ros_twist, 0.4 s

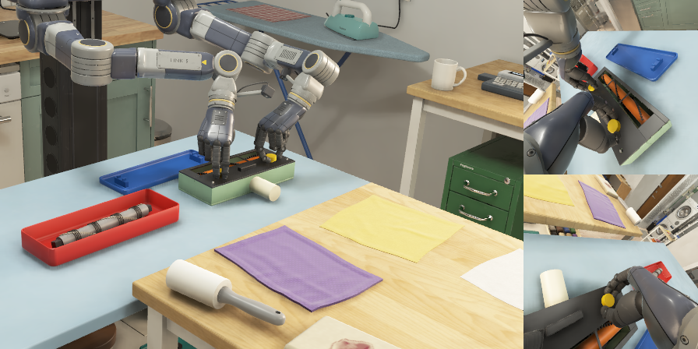R 622 -87 64, 0 1 -100, 65 -76 -1, 21, tips 15 29 124, 24 65 125, 6 64 126, -10 43 56, -22 41 51. L 623 72 64, 0 1 -100, 19 98 1, 21, tips 15 -28 124, 24 -64 125, 6 -63 126, -10 -42 56, -22 -42 51. Base. Camera 1862 -1255 768, -64 67 -38, 70 71 7

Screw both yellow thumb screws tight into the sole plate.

right_twist: {linear: {x: 0.000, y: 0.000, z: 0.001}, angular: {x: -0.01, y: -0.01, z: 1.15}}
right_gripper: {position: 0.032}
right_thumb: {thumb_x: 0.000, thumb_y: -0.011, thumb_z: 0.000}
right_index: {index_x: 0.000, index_y: 0.012, index_z: 0.000}
right_middle: {middle_x: 0.000, middle_y: 0.015, middle_z: 0.000}
right_ring: {ring_x: 0.000, ring_y: -0.005, ring_z: 0.011}
right_little: {little_x: -0.001, little_y: -0.001, little_z: 0.008}
left_twist: {linear: {x: -0.001, y: 0.001, z: -0.001}, angular: {x: 0.00, y: -0.01, z: 1.17}}
left_gripper: {position: 0.032}
left_thumb: {thumb_x: -0.001, thumb_y: 0.008, thumb_z: 0.000}
left_index: {index_x: 0.000, index_y: -0.012, index_z: 0.000}
left_middle: {middle_x: 0.000, middle_y: -0.022, middle_z: -0.001}
left_ring: {ring_x: 0.001, ring_y: 0.002, ring_z: 0.009}
left_little: {little_x: -0.002, little_y: 0.000, little_z: 0.007}
cmd_vel: {linear: {x: 0.000, y: 0.000}, angular: {z: 0.002}}
